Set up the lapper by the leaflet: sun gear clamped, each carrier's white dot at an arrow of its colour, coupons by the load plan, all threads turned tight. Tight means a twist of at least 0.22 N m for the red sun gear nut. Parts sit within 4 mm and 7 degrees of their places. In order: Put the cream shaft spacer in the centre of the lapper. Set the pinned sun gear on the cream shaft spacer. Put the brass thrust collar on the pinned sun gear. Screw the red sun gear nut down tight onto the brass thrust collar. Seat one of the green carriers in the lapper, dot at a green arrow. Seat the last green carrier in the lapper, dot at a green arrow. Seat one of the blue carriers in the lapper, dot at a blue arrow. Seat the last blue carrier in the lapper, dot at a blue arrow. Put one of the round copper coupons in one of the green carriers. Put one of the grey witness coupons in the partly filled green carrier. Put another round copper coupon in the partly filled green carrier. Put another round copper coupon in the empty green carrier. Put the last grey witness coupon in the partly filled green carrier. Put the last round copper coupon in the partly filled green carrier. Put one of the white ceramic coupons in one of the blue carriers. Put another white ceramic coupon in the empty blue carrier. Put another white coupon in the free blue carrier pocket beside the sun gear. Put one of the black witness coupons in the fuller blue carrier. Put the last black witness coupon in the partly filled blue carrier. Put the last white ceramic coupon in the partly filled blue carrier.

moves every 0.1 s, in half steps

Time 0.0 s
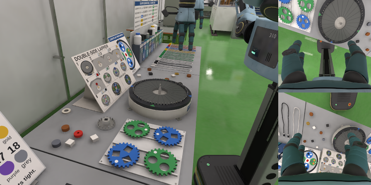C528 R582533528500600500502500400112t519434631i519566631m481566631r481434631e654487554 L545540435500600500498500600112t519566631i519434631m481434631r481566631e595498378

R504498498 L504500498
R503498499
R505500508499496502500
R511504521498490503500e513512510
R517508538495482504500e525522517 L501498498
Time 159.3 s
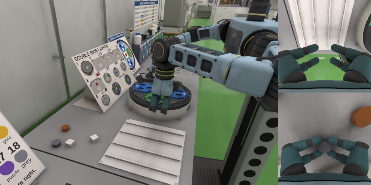C528 R531628530500600500590500457010t519487610i519513609m481513609r481487609e598551562 L521588380500600501531500595025t519521610i519479609m481479609r481521609e572533322

Rt500502498i500497498m500497498r500503498
Rt500506494i500490492m500490492r500510492
Rt500510491i500485486m500485486r500515486
Rt500508493i500486488m500487489r500513489
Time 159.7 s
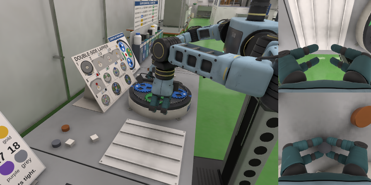C528 R531628530500600500590500457006t519489608i519511608m481510607r481490607e598551562 L521588380500600501531500595025t519521610i519479609m481479609r481521609e572533322

R502494501t500508494i500487490m500490492r500511491
R502488501t500507495i500488490r500511492
R501472498m500490493
R501454494
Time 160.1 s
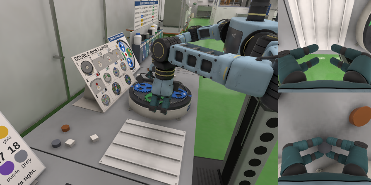C528 R531626530500600500590500457006t519489608i519511608m481510607r481490607e598551562 L521588380500600501531500595025t519521610i519479609m481479609r481521609e572533322

R504434474
R508422451
R511414427
R513414412
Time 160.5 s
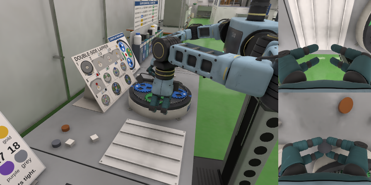C528 R532613522500600500590500457006t519489608i519511608m481510607r481490607e597548563 L521588380500600500531500595025t519521610i519479609m481479609r481521609e572533322

R513420401
R514428392
R515444383
R514460376e428500457
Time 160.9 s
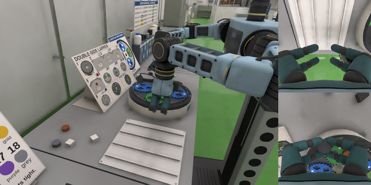C528 R534602504500600500590500457006t519489608i519511608m481510607r481490607e590547559 L521588380500600500531500595025t519521610i519479609m481479609r481521609e572533322

R515478371e423504446
R515492371
R513508384
R513520405
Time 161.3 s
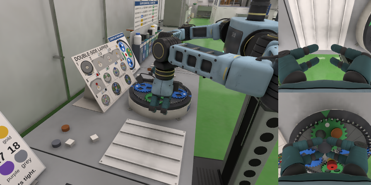C528 R536601486500600501590500457006t519489608i519511608m481510607r481490607e577548550 L521588380500600501531500595025t519521610i519479609m481479609r481521609e572533322

R508532440m500491494r500510493
R505538468
R503530490
hold
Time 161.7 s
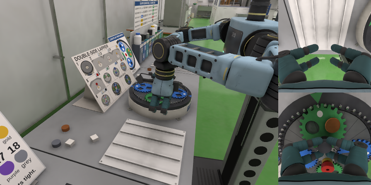C528 R537607478500600500590500457006t519489608i519511608m481510607r481490608e573552545 L521588380500600501531500595025t519521610i519479609m481479609r481521609e572533322

hold
hold
hold
R502502501
R502504501
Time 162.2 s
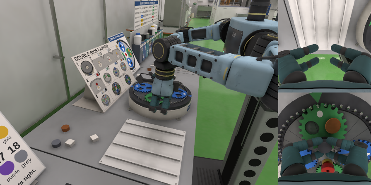C528 R537607478500600500590500457006t519489608i519511608m481510607r481490608e574552545 L521588380500600501531500595025t519521610i519479609m481479609r481521609e572533322

R503508502
R503512502
R503514502
R502514501
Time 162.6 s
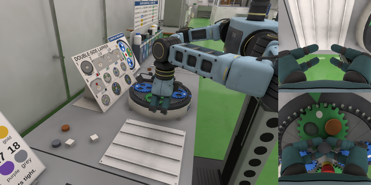C528 R537609478500600500590500457006t519489608i519511608m481510607r481490608e574553545 L521588380500600501531500595025t519521610i519479609m481479609r481521609e572533322

R502510501
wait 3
Rt500505497i500490492m500494496r500507495
Rt500502499i500497498m500498499r500503499
Rt500499500i500501500m500501500r500499500
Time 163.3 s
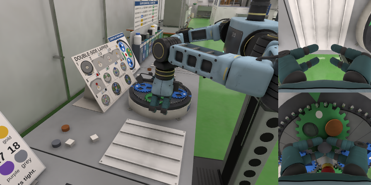C528 R537610478500600500590500457007t519488608i519511608m481510607r481490608e574553545 L521588380500600501531500595025t519521610i519479609m481479609r481521609e572533322

Rt500497500i500503500m500503500r500497500
Rt500495500i500505500m500505500r500495500
hold
Ri500503500r500497500
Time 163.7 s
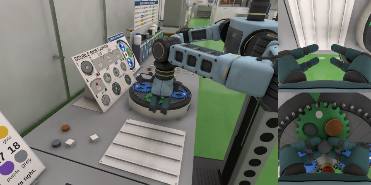C528 R537610478500600500590500457015t519484608i519516608m481514608r481486608e574553545 L521588380500600501531500595025t519521610i519479609m481479609r481521609e572533322

hold
R503498499
R503488499
R502472504500498500500m500501500r500499500
R506454520500492500500m500502500r500498500
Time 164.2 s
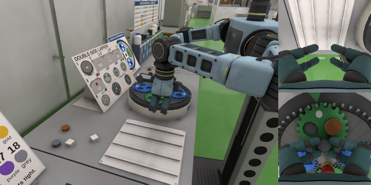C528 R537609478500600500590500457018t519483608i519517608m481516608r481484608e574553545 L521588380500600501531500595025t519521610i519479609m481479609r481521609e572533322

R514444543500482500500t500499501i500501501m500502501r500498501
R522456572500470500500
R528474594500458500500t500496501i500504501m500504501r500496501
R531492607500452500500
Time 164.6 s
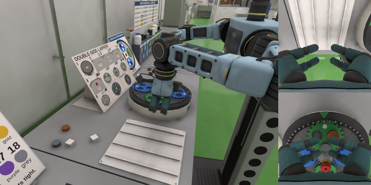C528 R539601488500600500595500470020t519482609i519518609m481518609r481482609e580548553 L521588380500600501531499595025t519521610i519479609m481479609r481521609e572533322

R532504613500450500500
R534514614501450498500
R534522614501450498500
R534528611503450499500
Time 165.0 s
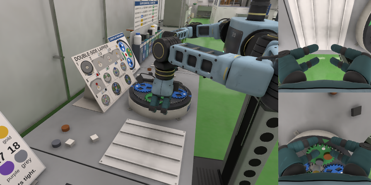C528 R544603506500600499600500498026t519479609i519521609m481520609r481479609e596546563 L521588380500600501531499595025t519521610i519479609m481479609r481521609e572533322

R534532611503450499500
R534536611503450499500
R534538611500450500500
R531544607500452500500
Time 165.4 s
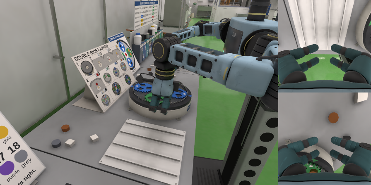C528 R549609524500600500596500526026t519479609i519521609m481521609r481479609e612543568 L521588380500600501531499595025t519521610i519479609m481479609r481521609e572533322

R528548596502458501500
R521550566502470501500
R513550536
R506534513
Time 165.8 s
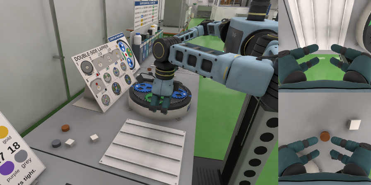C528 R553617537500600499590500544026t519479609i519521609m481521609r481479609e619541569 L521588380500600501531500595025t519521610i519479609m481479609r481521609e572533322

R504518505
hold
hold
R503500499
